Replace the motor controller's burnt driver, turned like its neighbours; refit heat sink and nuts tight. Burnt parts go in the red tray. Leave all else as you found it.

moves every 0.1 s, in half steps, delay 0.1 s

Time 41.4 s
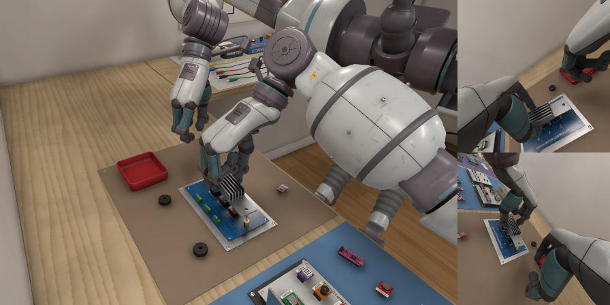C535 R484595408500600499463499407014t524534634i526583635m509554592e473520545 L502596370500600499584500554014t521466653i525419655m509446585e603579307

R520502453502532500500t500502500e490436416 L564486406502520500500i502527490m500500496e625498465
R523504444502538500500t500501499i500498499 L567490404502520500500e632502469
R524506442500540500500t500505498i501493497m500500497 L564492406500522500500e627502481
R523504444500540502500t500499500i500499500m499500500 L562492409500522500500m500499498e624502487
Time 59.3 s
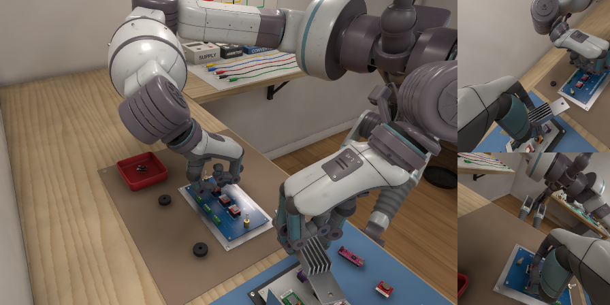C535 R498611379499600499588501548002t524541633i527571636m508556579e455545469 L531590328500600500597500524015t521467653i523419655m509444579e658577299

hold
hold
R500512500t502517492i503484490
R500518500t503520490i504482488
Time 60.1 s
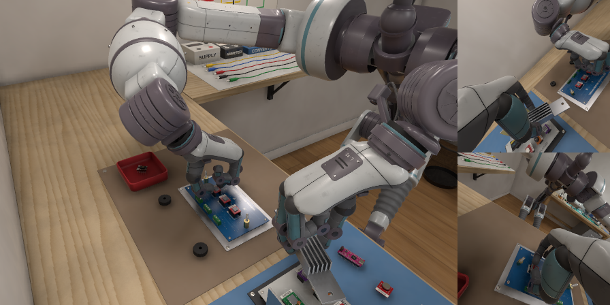C535 R498612379499600499588501548002t522541632i529570635m508556579e455545469 L531590328500600500597500524015t521467653i523419655m509444579e658577299

R500528500e498522498
R500526500e499516496
R500518500e500508498
R500510500e500500500
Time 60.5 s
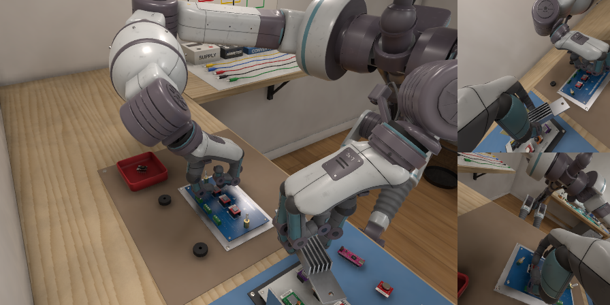C535 R498612379499600499588501548002t523541632i529570635m508556579e454546469 L531590328500600500597500524015t521467653i523419655m509444579e658577299

R500506500
R500502500
R500502500
Ri502482488
hold
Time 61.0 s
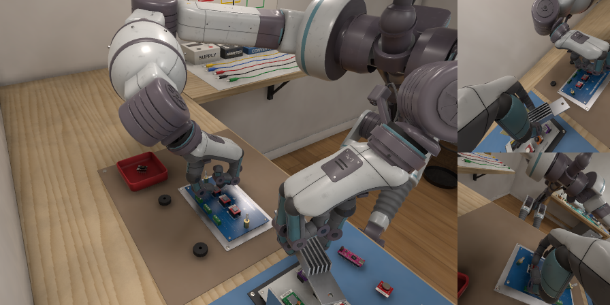C535 R498612379499600500588501548001t523541633i529570636m508556579e454545469 L531590327500600500597500524015t521467653i523419655m509444579e658577299

hold
R500500500
hold
Lt504473492
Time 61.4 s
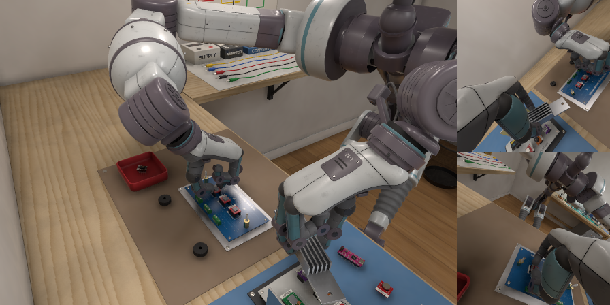C535 R498612379499600500588501548001t521541633i527571636m508556579e454545470 L531590328500600500597500524015t521467653i523419655m509444579e658577299

hold
R500500500
hold
hold
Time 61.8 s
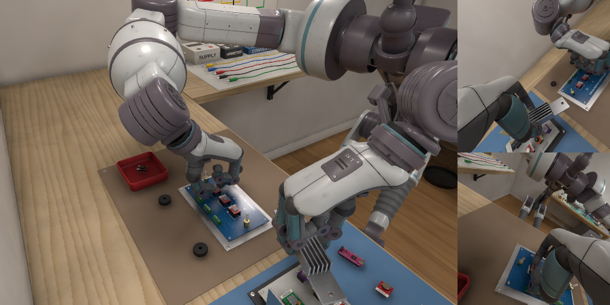C535 R498612379499600500588501548001t521541633i527571636m508556579e454545470 L531590327500600500597500524015t522467653i523419655m509444579e658577299

hold
Rt505519491i504482489
Rt503509496i502491495
R502502498t500499500i500499500
Ri500501500
hold
Rt500498500i500502500
Ri500503500
Rt500494500i499506500m500500501
Rt501494500i499508499m500499507
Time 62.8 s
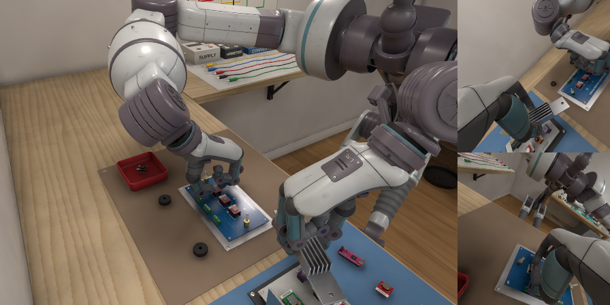C535 R498612379500600500588501548004t521539633i527573636m508556579e454546469 L531590327500600500597500524015t522467653i523419655m509444579e658577299

Rt502497500m500500507
Rt502500500m500500507
Rt502502500m500500507
Rt501501500m500499506
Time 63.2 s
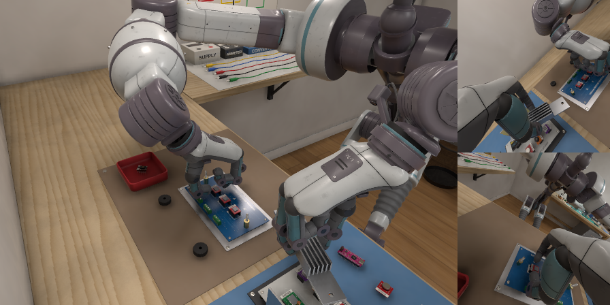C535 R498612379500600500588501548012t523535633i526580635m508555586e454546469 L531590327500600500597500524015t522467653i523419655m509444579e658577299

R500498500
R502496500m500500502
R502492500
R500488500
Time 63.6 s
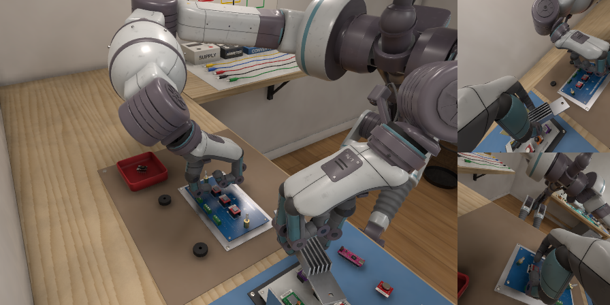C535 R498612379500600500588501548011t524536633i526581635m508554592e454545469 L531590327500600500597500524015t522467653i523419655m509444579e658577299

R498474500
R498458500500502500500
R491450504500520500500
R478454511500542500500
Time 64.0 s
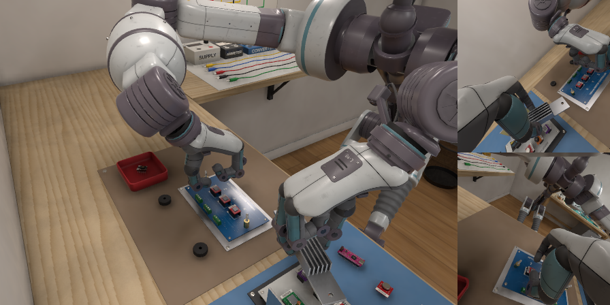C535 R498606379500600499588501547011t524536633i526581635m508555593e455543470 L531590327500600500597500524015t522467653i523419655m509444579e658577299

R468466515500556500500
R467482515502562498500e493498579
R467492515500564498500e494508583
R467496515500564500500
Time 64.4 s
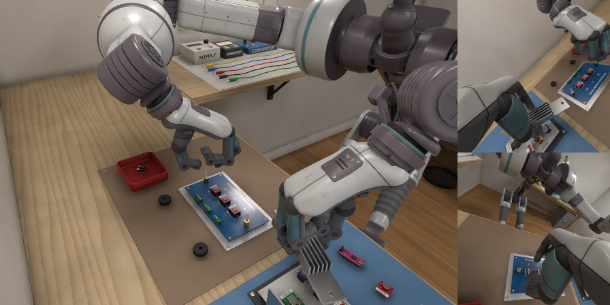C535 R493599381499600500599501512011t524536633i526581635m508555593e454539483 L531590328500600500597500524015t522467653i523419655m509444579e658577299

R467496515500564500500
R468496515500564498500
R467496515498564498500
R467496515498562500500
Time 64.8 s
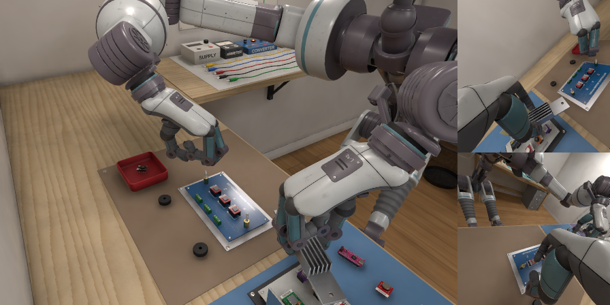C535 R486598385500600501593500464011t524536633i526581635m508555593e454539500 L531590327500600500597500524015t522467653i523419655m509444579e658577299

R467498515500562500500 L492500512500498500500
R468498515500564500500e514500573 L481502527500494500500
R468498515498564500500e515502570 L467504546500490500500
R467498517498564500500e516502566 L454504563500486500500
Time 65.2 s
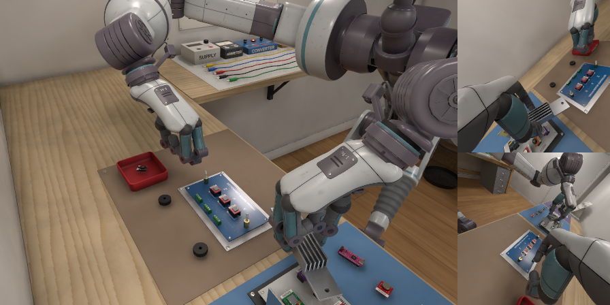C535 R479597387500600501567500426011t524536633i526581635m508555593e457539516 L529590330500600500597500526015t522467653i523419655m509444579e656578298

R467496517500562502500e517494558 L450504572500484498500t502473492
R467498517500562502500e517492550 L449504575500484498500
R468496515500564502500e516494544 L449506575498484500500
R468496515500564502500e514496536 L449504575498484500500
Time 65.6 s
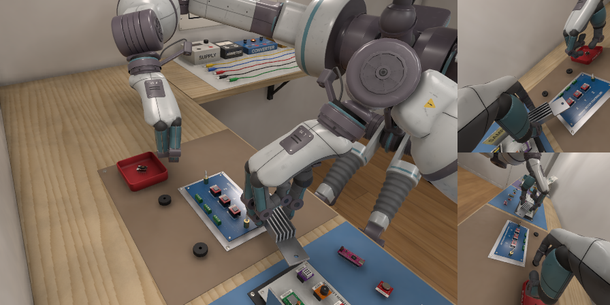C535 R472596391501600501526501403011t524536633i526581635m508555593e460538528 L519591345501600500593499536015t522467653i523419655m509444579e637578299

R470498515498562502500e511500530 L449504575500484500500
R470498515498558502500 L449504575500484500500
R474498512500548502500 L450508572500484500500
R481500508500536502500 L455516565500486500500
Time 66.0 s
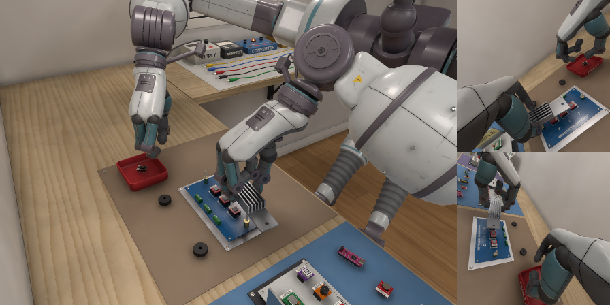C535 R465596394501600500480500402011t524536633i526581635m508555593e463537534 L509592361500600500588500548015t521467653i523419655m509444579e616577303

R489500504500522502500 L465520548498488502500
L480524529e466506513
L492520512500498500500
hold
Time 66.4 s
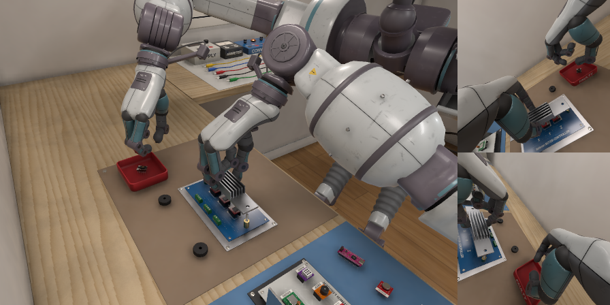C535 R462595395501600500463500407011t524536633i526581635m508555593e463537535 L501597372500600500584500555015t521467653i523419655m509444579e601579308

L500500500
hold
hold
Rt500499502i499502503
Rt500491511i497513513
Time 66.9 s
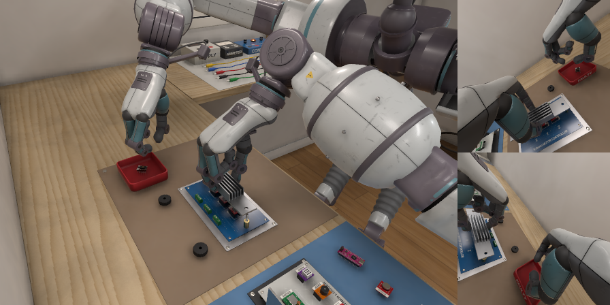C535 R463595395500600500463500407011t524536633i526581635m508555593e463537535 L501598372500600500584500555015t521467653i523419655m509444579e601579308

Rt501475520i496531519
Rt501459517i497541513
Rt500464508i499533503
Rt497478499
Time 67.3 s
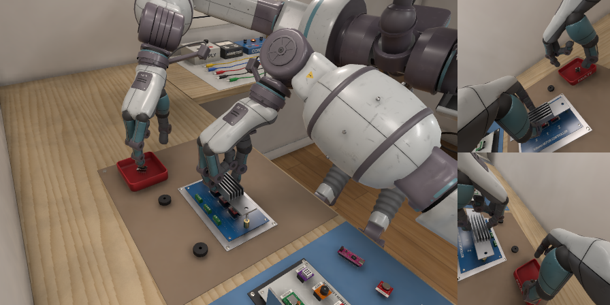C535 R463595395500600500463500407053t525510654i521614655m508555593e463537535 L501598372500600500584500555015t521467653i523419655m509444579e601579308

Rt496490497
hold
Rt499497499
hold
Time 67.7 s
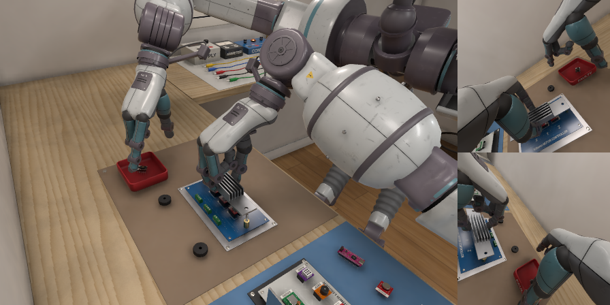C535 R463595395500600500463500407084t521487652i522629653m508555593e463537535 L501598372500600500584500555015t521467653i523419655m509444579e601579308

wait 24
Lt504473492
hold
hold
hold
hold
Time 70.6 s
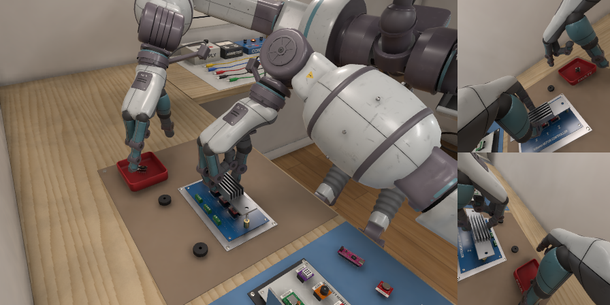C535 R463595395500600500463500407086t521486652i522630653m508555593e463537535 L501598372500600500584500555015t522467653i523419655m509444579e601579308

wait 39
Rt500501500i500497501
Rt500504501i500489502 L502502500500500502500
Rt500507502i500486502 L504506499501500506500
Rt500509501i500487501 L504510499
Rt500511501i500490500 L503512497
Rt500511500i500490500 L502512500500500502500
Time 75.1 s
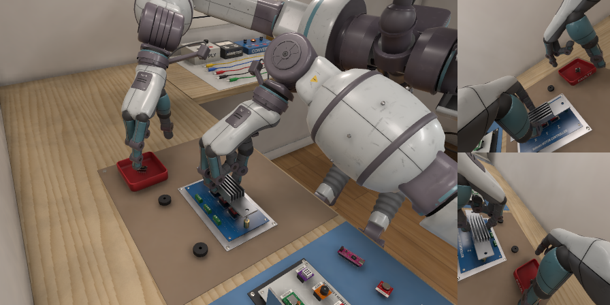C535 R463595395500600500463500407072t522493654i522615655m508555593e463537535 L501599372498600500583502555015t522467653i523419655m509444579e603581308

Rt500510500i500489500 L500512500
Rt500510500i500489500 L500510500
Rt500510500i500489500 L500510500
Rt500510500i500489500 L500510500
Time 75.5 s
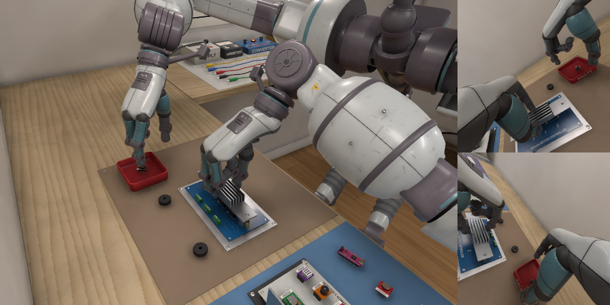C535 R463595395500600500463500407051t522506654i522601655m508555593e463537535 L502602372497600501583502555015t522467653i523419655m509444579e604583308

Rt500509500i501489500 L500512500
Rt499509500i500495500 L500512500
Rt499510500i500496500 L500510502
Rt500510500
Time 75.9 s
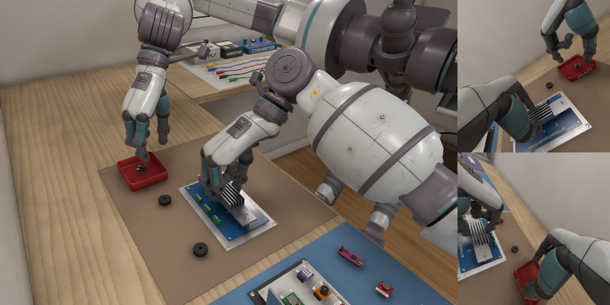C535 R463595395500600500463500407033t521518654i522589655m508555593e463537535 L502604372497600501583502555015t522467653i523419655m509444579e605585308

Rt501504499i501492499 L500502500
Ri500499500
Rt500502500
R501500496t500508499i500495499m500500499 Lt502483496i503517495
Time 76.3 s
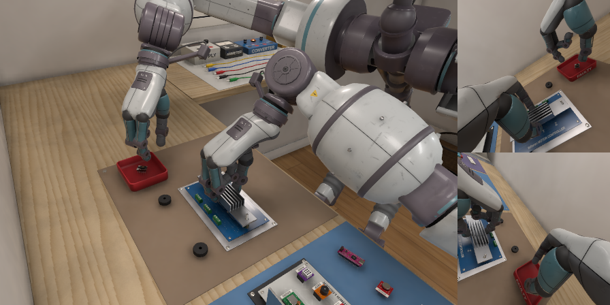C535 R463595395500600500463500407023t522526653i523584654m508555593e463537535 L502605372497600501583502555015t522467653i523419655m509444579e605585308

R505500485500504500500t500501500i500501500m500500501 Lt500497499i500503499
R509500476500506500500t499500500 Lt500501500i500499500
R512502469500508500500t500498501m500500501
R513502464498508502500 L500494500t500501500
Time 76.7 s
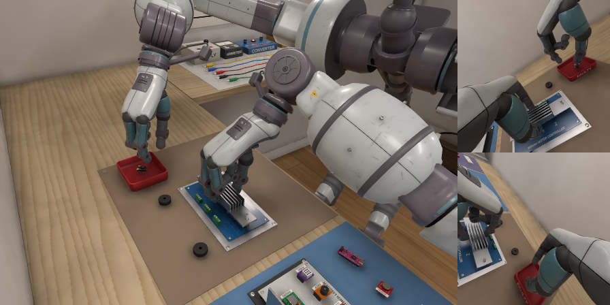C535 R464595392500600500461500408021t521529653i523585655m508555593e462535532 L502605372497600501583502555017t522468653i523417655m509444579e605585308

R516500460498510502500 L500474500i500499500
R517500457498512500500 L496458493498504500500t500504500i499497500e499470494
R517502457498512500500 L490454472498512500500t500505500i499494500m500501506
R518506459498510502500 L482462445500522500500t500503500i500496500m500500507
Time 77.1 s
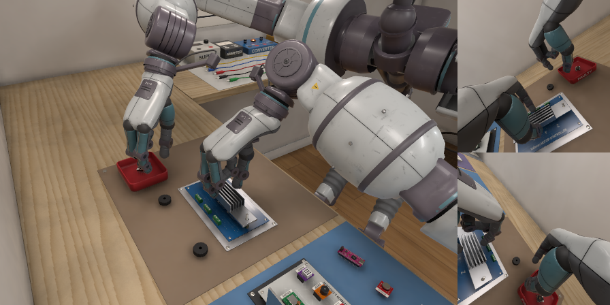C535 R467596384500600499454499411022t521528654i523587655m508555593e460530522 L501600371497600500584503554020t522470653i523416655m509444579e604582307

R516512462498508502500 L475482422500530500500i500498500m500500507
R513518464498508500500e492500461 L468498409500536500500t500499500m500500507
R509526476498506500500 L468508407500538500500m500501506
R505530485498504500500 L470516417498534502500m500500503e543508489
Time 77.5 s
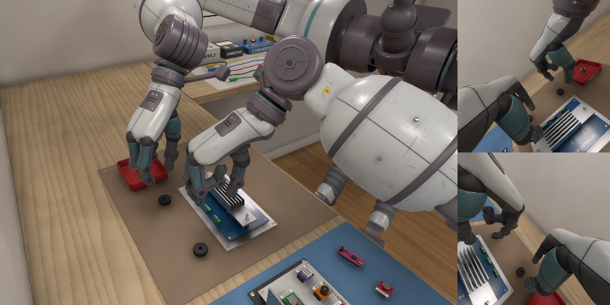C535 R470598376499600498448497415022t522528654i523587655m508555593e458527512 L496595357498600500593502536024t522473653i522412655m509445587e613579304

R504528491 L479534439498524502500m500500502
R503524495 L488548462500514502500m500500502
R502522500 L494548483500508502500
R500520500 L499536494
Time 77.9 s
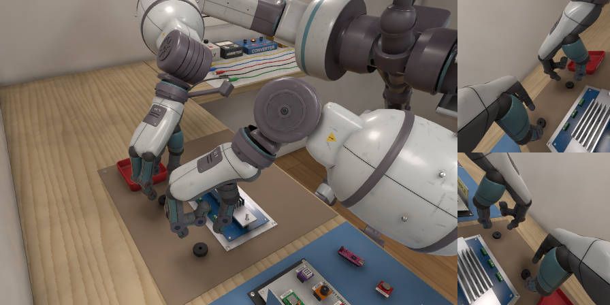C535 R471604373499600497447497416022t522528654i523587655m508555593e457529508 L491602343497600500598503517024t522472653i522412655m509445592e619583303

L500518500
hold
hold
hold
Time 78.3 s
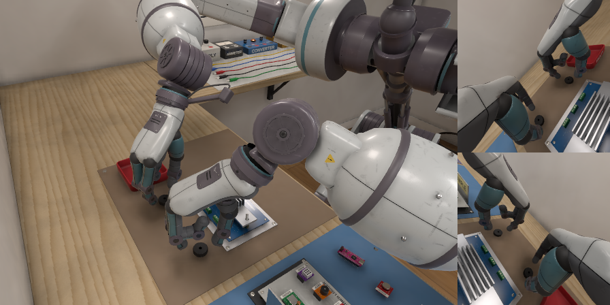C535 R471606373499600497447497416022t522528654i523587655m508555593e457530508 L491606342497600499599504516024t522472653i522412655m509445592e620586303

R500510500500502502500 L500512500
R502520500 L500522500500498500500
R502526500 L500526500
R500522500 L500520500
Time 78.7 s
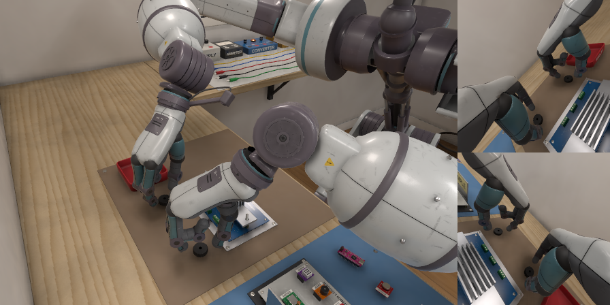C535 R471608373498600497446496416022t522528654i523587655m508555593e457530507 L491609343497600500599503517024t522472653i522412655m509445592e621587303

R500512500 L500512502
hold
hold
hold
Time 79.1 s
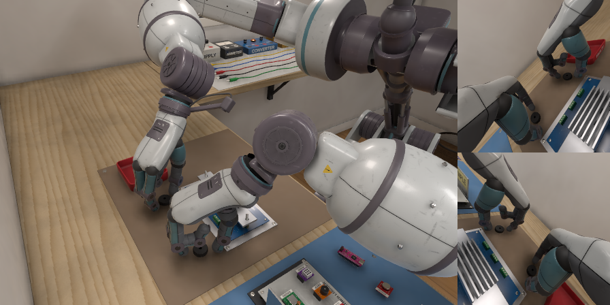C535 R471611373498600497446496416021t521529654i523587655m508555593e456531507 L491611343497600499599504517023t521472653i522412655m509445592e621588303

Rt500505500i500497500 Lt500498500i500504500
Rt500507500i500495500 Lt500496500i500505500
Li500506500
Rt500507499i500495500 Lt501496500i501506500
Rt500506499i500495500 Lt501496500i501506500
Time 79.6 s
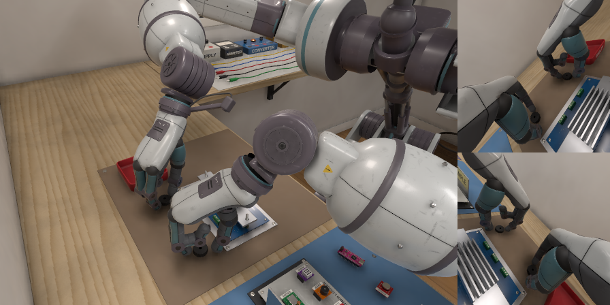C535 R471611373498600497446497416015t521533654i523582655m508554593e456531507 L491611343497600499599503517018t521470653i523417655m509445592e621588303

Rt500506500i500495500 Li501506500
Rt501500500i500499500 Lt500495500i500505500
Rt501504499i501495499m500500498 Lt500495500i500505500
Rt501509497i501491497m500499496 Lt500499500i500501500
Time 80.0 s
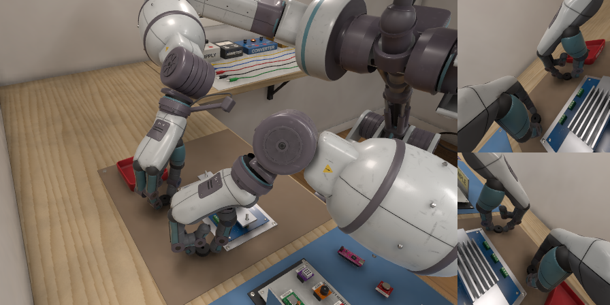C535 R471611373498600497446496416011t521536654i523580655m508554593e456531506 L491611343497600499599503517013t521468653i524424655m509445592e621588303

Rt501512497i502489497 Lt501495499i501505499m500500499
Rm500500496 Lt501491498i502509497m500501496
Rt501512497i501490497m500500496 Lt501487497i502512496
Ri501490497m500500496 Lm500500496
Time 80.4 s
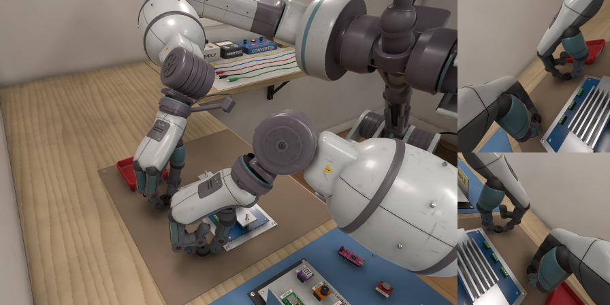C535 R471611373498600497446496416009t521537653i524577655m509554588e456531506 L491611343497600499599503517011t521467653i524426655m509446590e621588303

Rt502512497m500500496 Lt501487497i501511497m500500496
Rm500500496 Lm500500496
Lt501487497m500500496
Rm500500496
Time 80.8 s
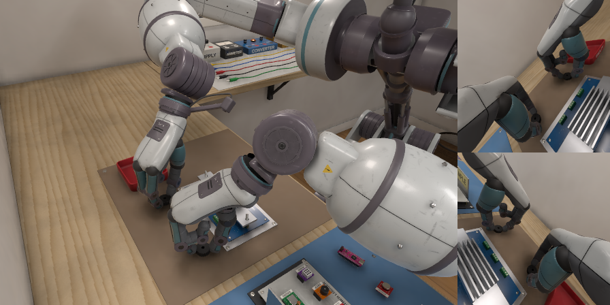C535 R471611373498600497446496416009t521537653i523577654m509554583e456531507 L491611343497600499599503517010t521466653i524426655m509446585e621588303

Lm500500496
L500502498
R498498500m500501498 L500498498m500500497
R498484500 L500486498m500499498
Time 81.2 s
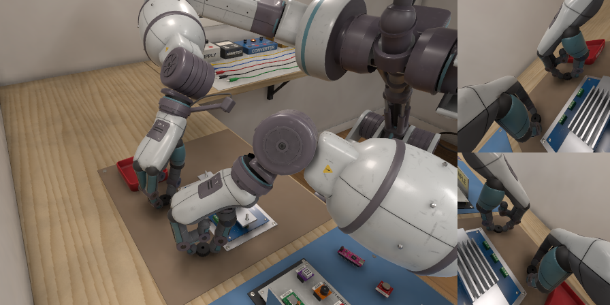C535 R471611373498600497446496416009t521537653i523577654m509554580e456531507 L491611343497600499599503517010t521466653i524426655m509446581e621588303

R500462498 L498464500e497474495
R507444503 L505444505
R517434511e509476514 L515434511
R534448523e508486519 L533446521
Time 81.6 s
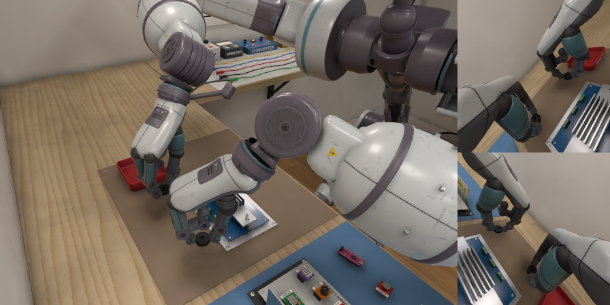C535 R472602374498600497446496416009t521537653i523577654m509555579e457528508 L491603343496600499598504517011t521466653i524426655m509445579e620584303

R555472535e506494525 L553470536
R569492544e505500523 L567492545
R571498546 L572500548
R562504540 L562504542
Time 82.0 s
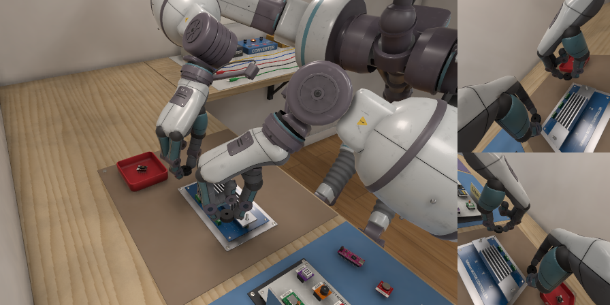C535 R484597381497600497446496416009t521537653i523577654m509555579e459526513 L503597351496600499598504517011t521466653i524426655m509445579e625581301

R545512529 L544512531
R524514515 L522514516
L507508505
R500502500
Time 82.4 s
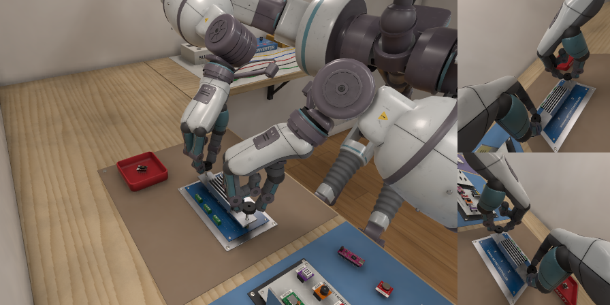C535 R492599387497600497446496416009t521537653i523577654m509555579e459526516 L512599356496600499598504517011t521466653i524426655m509445579e631582300

R500500500
hold
R500502500 L498502500
R498508502 L496506499
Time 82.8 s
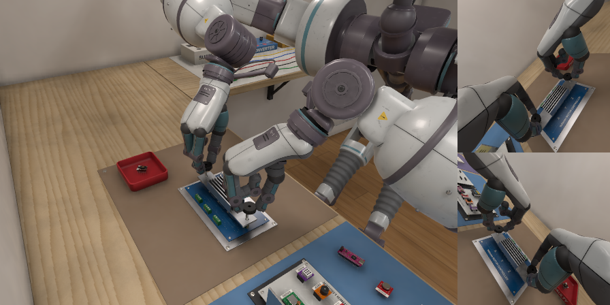C535 R492599387498600497446496416009t521537653i523577654m509555579e459526515 L512599356496600499598504517011t521466653i524426655m509445579e631582300

R498512502 L494510499
R498512502 L496512499
R500510500 L500512500
R500512500 L502512500
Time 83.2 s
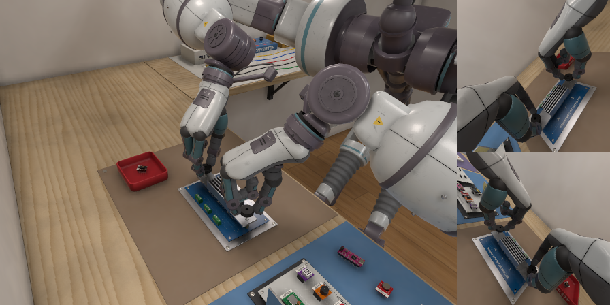C535 R492601387498600497446496416009t521537653i523577654m509555579e459527516 L511601356497600499599503517011t521466653i524426655m509445579e631583301

R500512500 L500512500
R500510500 L500510500
hold
hold
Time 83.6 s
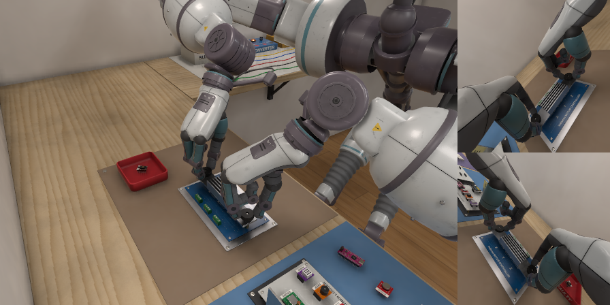C535 R492603387498600497446496416009t521537653i523577654m509555579e459528515 L511603356497600499598504517010t521466653i524426655m509445579e631585301

Rt502509498i501492498 Lt501490498i501509497
Rt500503499i500497499 Lt500497499i500503499
Rt500499500i500501500 Lt500501500i500499500
hold
Rt500499500 Lt500501500
Ri500501500 Lt500501500i500499500
Rt500497500i499503500 Lt500503500i499497500
Rt500496500i499504500 Lt500505500i499492499m500500502
Rm500500501 Lt500504500i499492499m500503505
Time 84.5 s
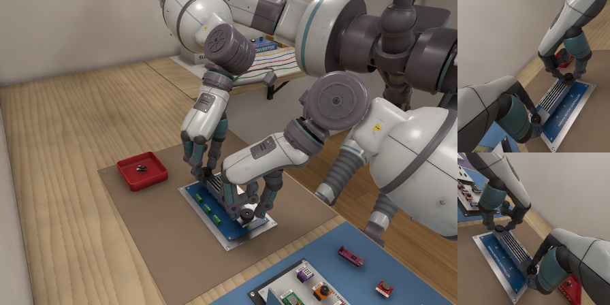C535 R492603387498600497446496416014t521534653i523581655m509555579e459528515 L511603356497600499599504517016t521469653i523422655m509445579e632585301

Rt501499500m500499507 Lt500501500i499495500m500501508
Ri500501500 Lt501498500m500500508
Rm500500507 Lt501497500m499499508
R500500500500502498500m500501505 L500500500502498500500t500497500
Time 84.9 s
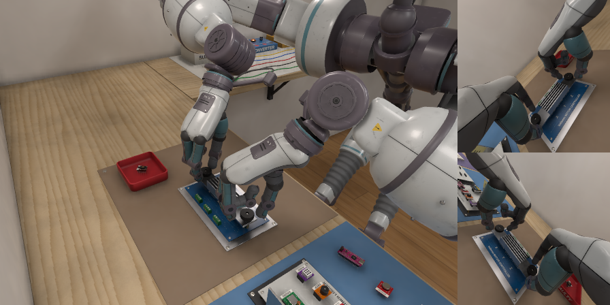C535 R492603387498600497446496416017t521532653i523584655m509554585e459528515 L511603356497600499599504517020t521471653i522415655m509446588e632585301

R497500503496514493500m500501505 L502500502509488502500t500498500
R491498508491526488500m500500503e499516516 L502500502515474505500
R490498512486536483500m500500503e499526525 L501498504520464506500m500500501e504512501
R487498515484542481500 L495498505522458507500
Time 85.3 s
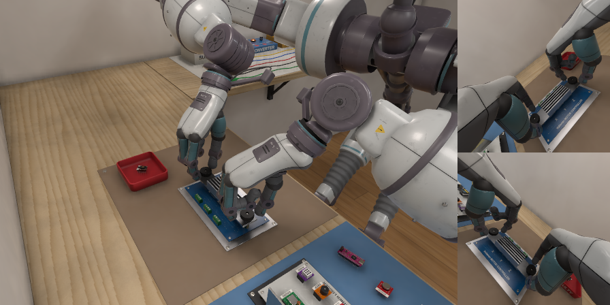C535 R491603388504600492435497424017t521532653i523584655m509555590e459529517 L511603357494600507595504530018t521469653i522415655m508446592e632587301

R472500512484540485500m500500502 L480498500521460510500
R462500504485532489500 L468500495517468511500
R480502492490520494500 L481502490510482506500
R506502482 L505502485502492502500t500497500
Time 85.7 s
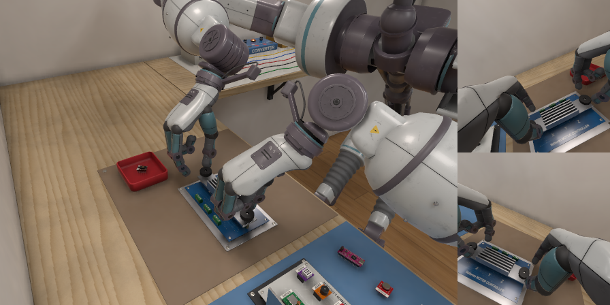C535 R486602389511597479417497444017t521531653i523584655m509554592e459534523 L506602357484597519584503554021t522472654i522415655m508446593e630591302

R521500473 L519500473t499496500
R522500469 L519500465t497495499
R515502464t508504500 L512502461t494493499
R512502469t510508500 L508504463t494490498
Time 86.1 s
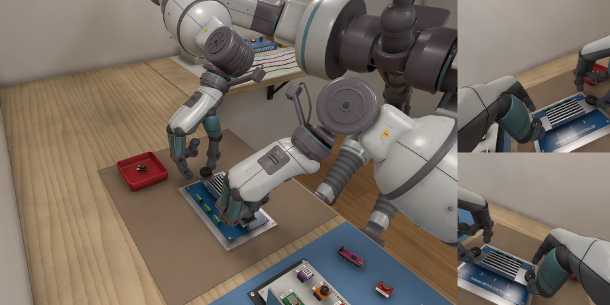C535 R489602385511597478416497445025t515524653i523584655m509554592e458532517 L510602353484597519583503556025t525476655i522415655m508446593e634591302

R532502495t509512499e496498480 L531506493t495487498e538494496
R551502528t505512499e500502500 L555504529t498490498e542494497
R537498537t500503500e503504514 L538498541t501499500
R504496528t497498500 L503496532t502504501
